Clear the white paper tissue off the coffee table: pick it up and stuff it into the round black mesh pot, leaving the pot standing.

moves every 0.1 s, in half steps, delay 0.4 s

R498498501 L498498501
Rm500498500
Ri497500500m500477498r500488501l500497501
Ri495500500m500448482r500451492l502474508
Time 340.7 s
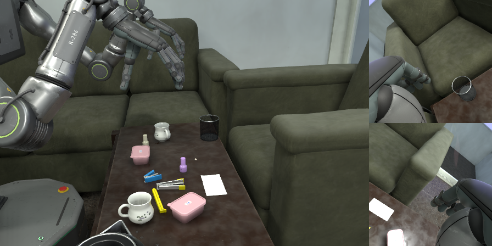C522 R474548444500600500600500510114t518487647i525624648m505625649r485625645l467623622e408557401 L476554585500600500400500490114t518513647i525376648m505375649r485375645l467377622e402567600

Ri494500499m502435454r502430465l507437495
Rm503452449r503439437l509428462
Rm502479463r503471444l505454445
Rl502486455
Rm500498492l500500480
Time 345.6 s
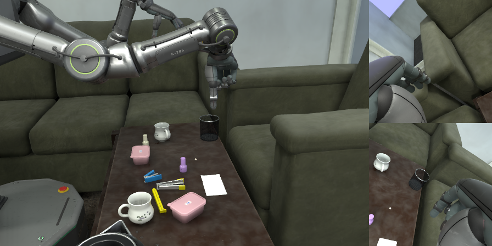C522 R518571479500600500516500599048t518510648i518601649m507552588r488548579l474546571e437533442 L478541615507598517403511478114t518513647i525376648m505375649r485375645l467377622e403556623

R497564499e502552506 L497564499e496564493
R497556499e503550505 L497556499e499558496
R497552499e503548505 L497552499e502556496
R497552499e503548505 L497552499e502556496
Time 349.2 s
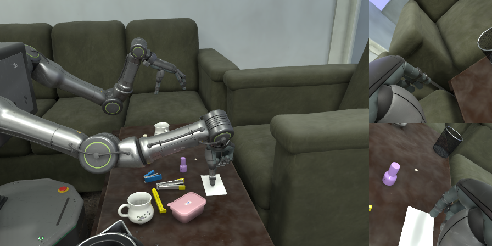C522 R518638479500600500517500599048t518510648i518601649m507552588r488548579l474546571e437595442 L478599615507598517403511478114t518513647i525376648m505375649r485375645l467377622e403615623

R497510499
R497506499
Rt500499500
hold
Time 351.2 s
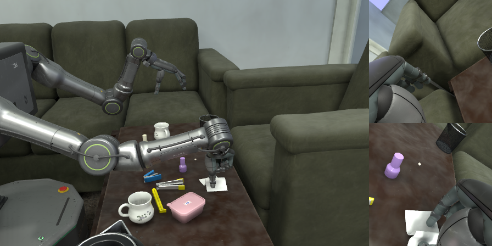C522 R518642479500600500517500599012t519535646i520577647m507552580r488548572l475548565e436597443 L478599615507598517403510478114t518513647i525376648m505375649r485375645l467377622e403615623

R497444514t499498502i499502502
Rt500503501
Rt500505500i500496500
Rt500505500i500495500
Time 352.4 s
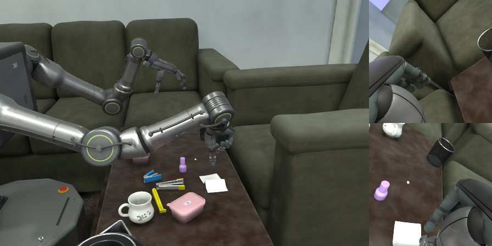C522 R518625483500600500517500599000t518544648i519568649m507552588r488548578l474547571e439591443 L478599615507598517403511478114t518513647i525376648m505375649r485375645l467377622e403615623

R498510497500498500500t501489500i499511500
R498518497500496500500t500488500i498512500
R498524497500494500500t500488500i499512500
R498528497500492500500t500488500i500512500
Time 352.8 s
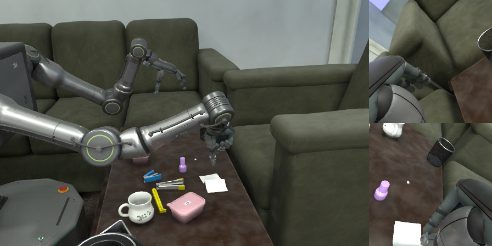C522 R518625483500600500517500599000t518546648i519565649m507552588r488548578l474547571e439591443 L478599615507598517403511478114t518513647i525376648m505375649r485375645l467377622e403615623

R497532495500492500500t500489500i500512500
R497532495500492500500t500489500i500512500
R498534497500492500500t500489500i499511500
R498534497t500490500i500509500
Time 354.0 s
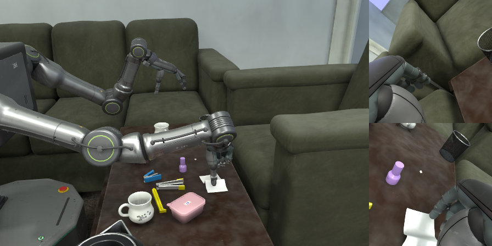C522 R518639481500600500508500600043t518514648i518598649m507552588r488548578l474547571e438592445 L478599615507598517403511478114t518513647i525376648m505375649r485375645l467377622e403615623

hold
hold
R497502499
hold
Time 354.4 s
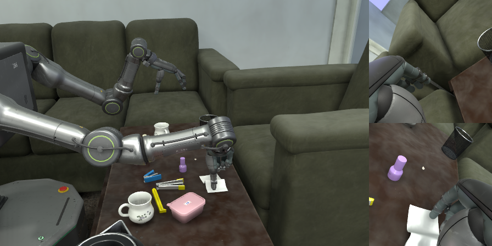C522 R518643481500600500508500600043t518514648i518598649m507552588r488548578l474547571e438592446 L478599615507598517403511478114t518513647i525376648m505375649r485375645l467377622e403615623

hold
Rt500505500i499497500
Rt500509500i499493500
Rt500512500i499490500
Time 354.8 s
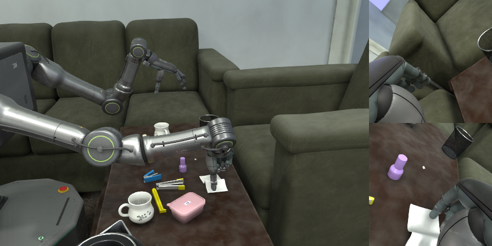C522 R518643481500600500508500600043t518514648i518597649m507552588r488548578l474547571e438592446 L478599615507598517403511478114t518513647i525376648m505375649r485375645l467377622e403615623

Rt500512500i500488500
Rt501511500i501487500
Rt501502499i501495499l500500499
Rt501507498i501489498m500500498r500501498l501500497
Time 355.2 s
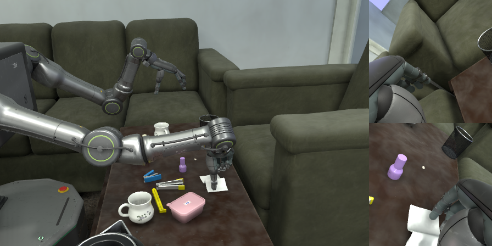C522 R519643482500600500508500600036t517519648i517594649m507552588r488548578l474547571e438592446 L478599615507598517403511478114t518513647i525376648m505375649r485375645l467377622e403615623

Rt501512497i502485497m500500496r500500496
Rt501513497l501501497
Ri501491498m500500496r500500497l501501497
Rt500505500i500495499m500500496r500500497l501501497
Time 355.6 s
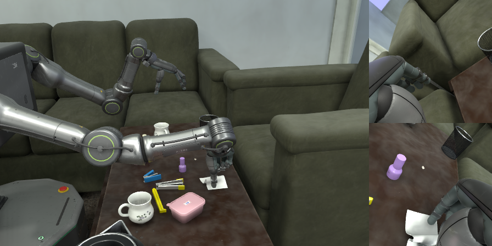C522 R519643482500600500508500600021t518529648i518584649m507552588r489548578l474547571e438592446 L478599615507598517403511478114t518513647i525376648m505375649r485375645l467377622e403615623

Rt500504500i500496499m500500496r500500497l500500497
Rm500500496r500500497l500500497
Rt500504499i500496499m500500496r499501497l500500497
Rt500504500r499501497
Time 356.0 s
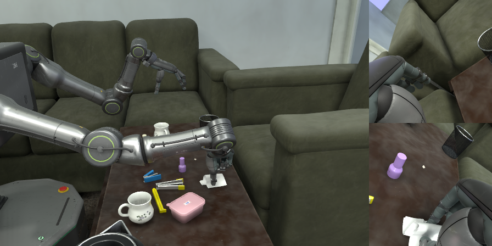C522 R518644481500600500508500600002t519541645i520570646m508552583r489548574l475547567e438592446 L478599615507598517403510478114t518513647i525376648m505375649r485375645l467377622e403615623

Ri500497500m500501497r499501497l500501498
Rt500503500i500498500r500501498l500501498
Rt500504499i501496500m500501498
R494496499m500501499r500502499l500501499
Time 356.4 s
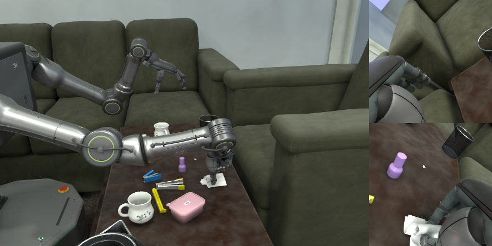C522 R518644481500600500508500600000t519545645i520565645m508552578r488548570l475548563e438592446 L478599615507598517403511478114t518513647i525376648m505375649r485375645l467377622e403615623

Rt500505499i501495499m500501499
R494496499t500506499
Ri500495498r500501499
R496496501t500507498i500494498
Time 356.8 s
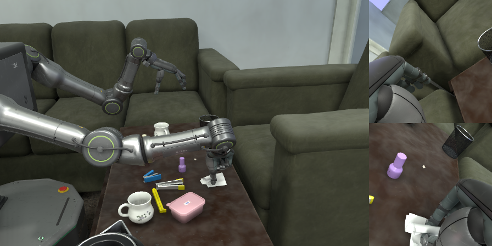C522 R518644481500600500508500600000t519547645i520564646m508553575r488549568l474549561e438592446 L478599615507598517403511478114t518513647i525376648m505375649r485375645l467377622e403615623

Ri501493498
hold
R497496499
R497484499t500507498i501492498
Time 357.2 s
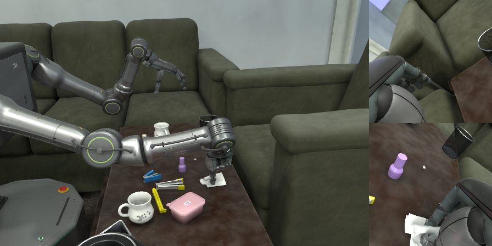C522 R518643481500600500508500600000t519547646i520565647m508554575r488551567l474550561e438593446 L478599615507598517403511478114t518513647i525376648m505375649r485375645l467377622e403615623

R498470501
R498450504t500508497
R497434507t500510497i501492497
R497416514
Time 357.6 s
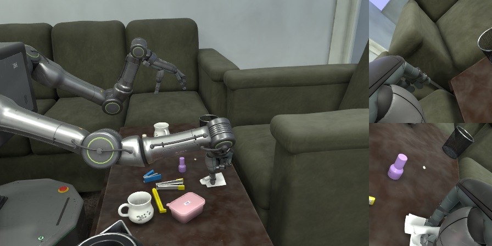C522 R518643481500600500508500600000t519547646i520564647m508554575r488551567l474550561e438593445 L478599615507598517403511478114t518513647i525376648m505375649r485375645l467377622e403615623

R497404521
R499406527
R499414532
R500432529
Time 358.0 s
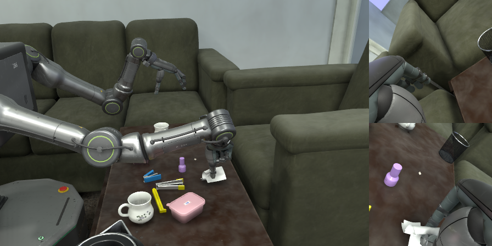C522 R518636482500600500508500600000t519546647i520564648m508554575r488551567l474550561e438592445 L478599615507598517403510478114t518513647i525376648m505375649r485375645l467377622e403615623

R498450525
R498470516
hold
hold
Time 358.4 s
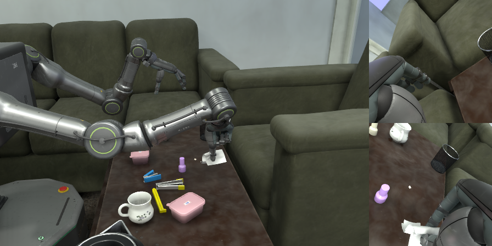C522 R518621486500600500508500600000t519546647i520564648m508554575r488551567l474550561e440587446 L478599615507598517403511478114t518513647i525376648m505375649r485375645l467377622e403615623

R497496499
hold
hold
R497486514502504499500
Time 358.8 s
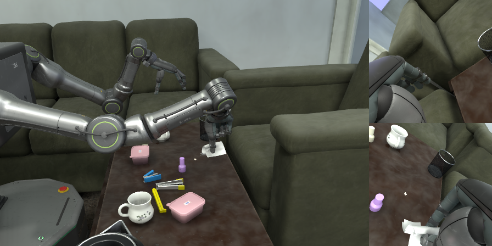C522 R518617489500600500508500600000t519546647i520564648m508554575r488551567l474550561e441583448 L478599615507598517403510478114t518513647i525376648m505375649r485375645l467377622e403615623

R500472533503510498500
R501458564505520497500
R502452587507526496500
R503454608507532496500
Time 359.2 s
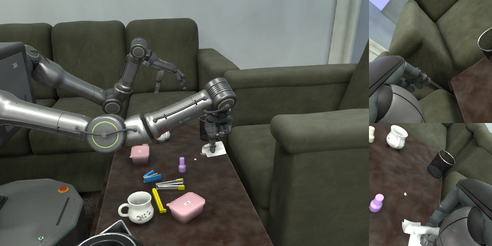C522 R518616489500600500508500600000t519546647i520564648m508554575r488551567l474550561e441583448 L478599615507598517403511478114t518513647i525376648m505375649r485375645l467377622e403615623

R503458622508534495500
R506466630508536495500
R505470633510536493500
R507476634510536493500
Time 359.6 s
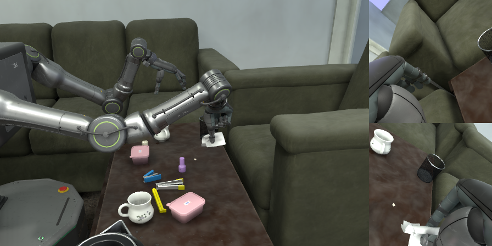C522 R519611499502600502519497598000t519546647i520564648m508554575r488551567l474550561e441584452 L478599615507598517403511478114t518513647i525376648m505375649r485375645l467377622e403615623

R504482634510534493500
R505488635510534493500
R505492635510536493500
R505496635510536493500
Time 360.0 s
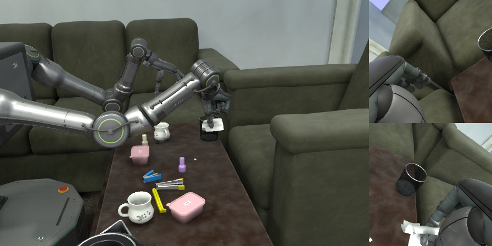C522 R520605520505600506538492592000t519546647i520564648m508554575r488551567l474550561e440586463 L478599615507598517403510478114t518513647i525376648m505375649r485375645l467377622e403615623

R505498635510536493500
R504504634510536493500
R503508629508534495500
R503512618507532493500
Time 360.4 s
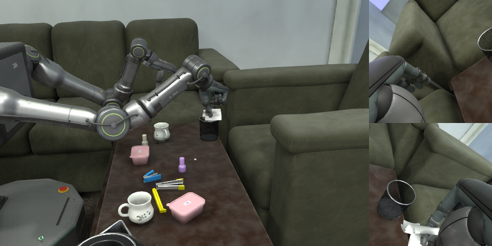C522 R522604542509599510555487583000t518546647i520564648m508554575r488551567l474550561e437587477 L478599615507598517403510478114t518513647i525376648m505375649r485375645l467377622e403615623

R504514600506528494500
R502516575506522494500
R502514554504516495500
R500512529
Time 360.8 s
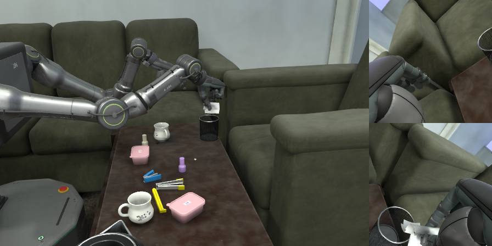C522 R523604564513598513569482570000t518546647i520564648m508554575r488551567l474550561e433584493 L478599615507598517403511478114t518513647i525376648m505375649r485375645l467377622e403615623

hold
hold
hold
R496498498
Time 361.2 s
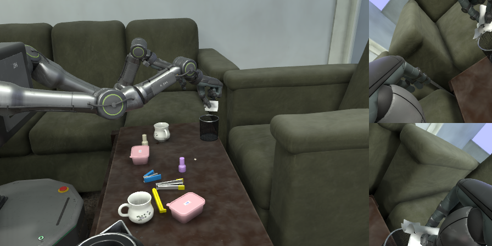C522 R524607576517598513576479561000t518546647i520564648m508554575r488551567l474550561e429579503 L478599615507598517403511478114t518513647i525376648m505375649r485375645l467377622e403615623

hold
R496502498
R495510496
R494524494
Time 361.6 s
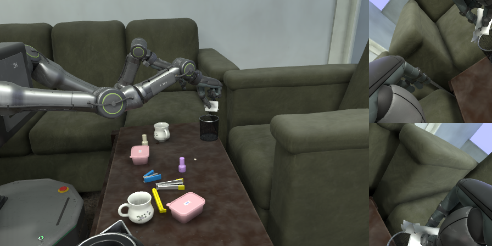C522 R524608578518597513577478559000t518546647i520564648m508554575r488551567l474550561e429579504 L478599615507598517403511478114t518513647i525376648m505375649r485375645l467377622e403615623

R493538493
R493548493
R494556494
R495556496
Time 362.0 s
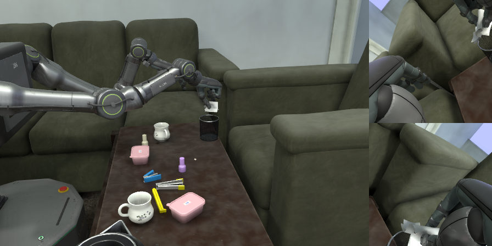C522 R524608578518597513577478559000t518546647i520564648m508554575r488551567l474550561e428579504 L478599615507598517403511478114t518513647i525376648m505375649r485375645l467377622e403615623

R496554498
R496548498
R496540498
R496532498
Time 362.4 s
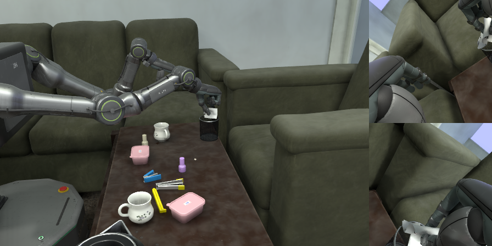C522 R523617577518597513577478559000t518546647i520564648m508554575r488551567l474550561e427584504 L478599615507598517403510478114t518513647i525376648m505375649r485375645l467377622e403615623

R496524498
R498516497
hold
hold
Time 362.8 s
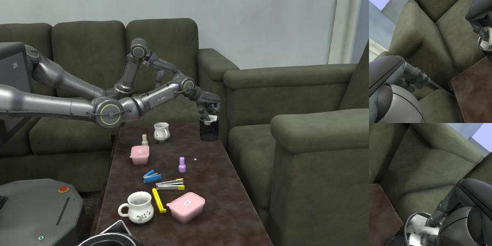C522 R523625577518597513577478559000t518546647i520564648m508554575r488551567l474550561e426587504 L478599615507598517403511478114t518513647i525376648m505375649r485375645l467377622e403615623

hold
hold
hold
hold
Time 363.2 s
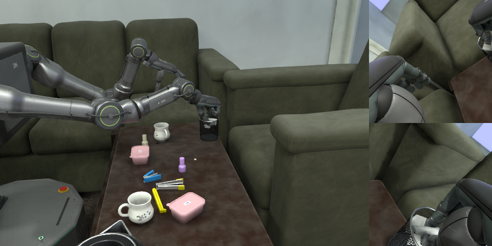C522 R523628577518597513577478559000t518546647i520564648m508554575r488551567l474550561e425589504 L478599615507598517403511478114t518513647i525376648m505375649r485375645l467377622e403615623

R498496497
hold
hold
hold
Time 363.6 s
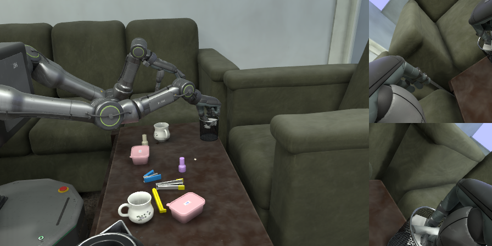C522 R523628577518597513577478559000t518546647i520564648m508554575r488551567l474550561e425589504 L478599615507598517403511478114t518513647i525376648m505375649r485375645l467377622e403615623

Rt501506498i501495498m500500502r500499502l501499502
Rt500499500i500502500m500496505r500496504l501497504
Rt500494501i499507501m500498511r500498510l501498508
Rt499493502i498508502m500499507r500499506l500499505
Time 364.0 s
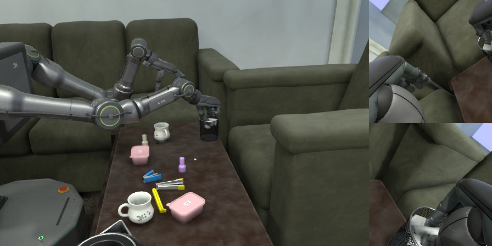C522 R523628577518597513577478559000t518546647i520564648m508554575r488551567l474550561e426589504 L478599615507598517403510478114t518513647i525376648m505375649r485375645l467377622e403615623

Rm500500505r500500504l500500503
R496496498i500502501m500500503r500500502l500500502
R496486498t500499500r500500502l501499503
R496470498m499500503r500500503l500500502
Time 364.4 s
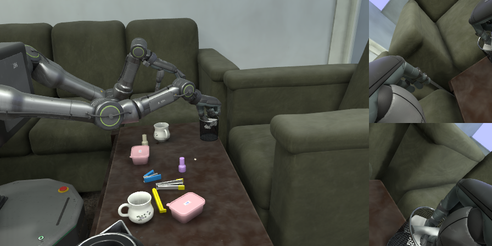C522 R523628577518597513577478559000t518544647i519568648m508551582r488548574l475547566e426589504 L478599615507598517403511478114t518513647i525376648m505375649r485375645l467377622e403615623

R496448498m499501502l500500502
R498430497l500500501
R495414496t500497500i499503500m500501501
R492400495t500500499i499500500
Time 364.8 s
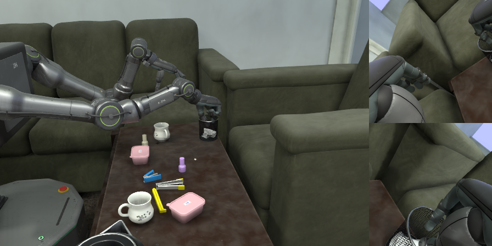C522 R523627577518597513577478559004t518540649i519572650m508551586r488548577l475546570e426589504 L478599615507598517403510478114t518513647i525376648m505375649r485375645l467377622e403615623

R486392490t500497500i499503500
R477394484t500495500i499506500
R469410475t500491500i500509499
R463430472t500489500i500511500
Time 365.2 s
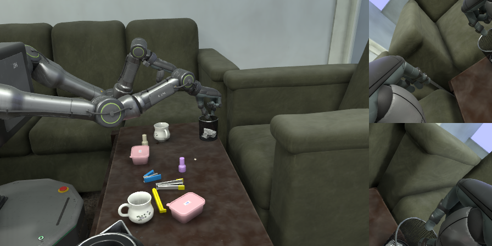C522 R523616577518597513577478559006t518538648i519573650m507552588r488548578l474546571e427586503 L478599615507598517403510478114t518513647i525376648m505375649r485375645l467377622e403615623

R464452471t500488500i500512500
R469468475t500489500i499511500
R479482483
hold
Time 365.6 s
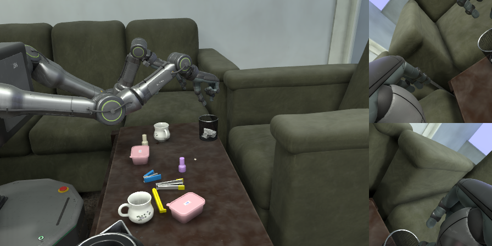C522 R520600574518597514577477559016t518532648i518579649m507552589r488548578l474546571e428584503 L478599615507598517403510478114t518513647i525376648m505375649r485375645l467377622e403615623

Ri500501500
hold
hold
hold
